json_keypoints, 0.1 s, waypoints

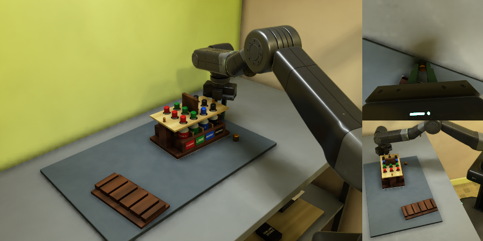R 361 -693 30, -1 0 -100, -96 27 1, 18. Base. Camera 396 431 621, 8 -87 -48, -100 -8 -2
{"arm": {"points": [361.7, -693.5, 150.5, 379.5, -698.4, 30.4, 342.7, -687.9, 30.6]}, "base": [0.0, 0.0, 0.000]}

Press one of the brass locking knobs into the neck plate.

{"arm": {"points": [362.5, -690.7, 189.4, 371.8, -693.7, 69.4, 352.5, -688.4, 69.4]}, "base": [0.2, -0.2, 0.001]}
